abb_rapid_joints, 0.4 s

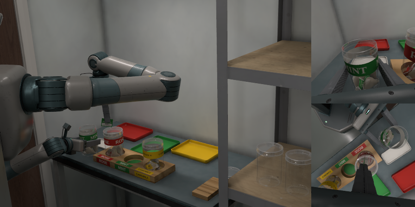R joints 75 59 -68 128 88 -104 -33, 472 -313 207, 0 -5 -100, 98 18 -1, 0. L joints 18 -2 -66 103 -41 -62 -125, 562 -200 71, 90 -34 -27, -35 -94 0, 79. Torso joints 776. Base. Camera -1295 -773 871, 94 13 -32, 12 -99 -6
T_ROB_R: MoveAbsJ [75.0,58.8,-68.1,128.0,87.9,-104.4,-33.2], vmax, fine, tool0;
T_ROB_R: g_MoveTo 0.0;
T_ROB_L: MoveAbsJ [18.0,-2.1,-66.1,102.9,-41.0,-62.2,-125.4], vmax, fine, tool0;
T_ROB_L: g_MoveTo 78.6;
Set_torso [776.3];
Set_base [0.0,0.0,0.0];

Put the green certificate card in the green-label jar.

T_ROB_R: MoveAbsJ [80.2,43.9,-75.6,116.2,86.3,-100.1,-39.2], vmax, fine, tool0;
T_ROB_L: MoveAbsJ [18.0,-2.2,-66.1,103.0,-40.9,-62.4,-125.6], vmax, fine, tool0;
T_ROB_L: g_MoveTo 64.9;
Set_torso [775.1];
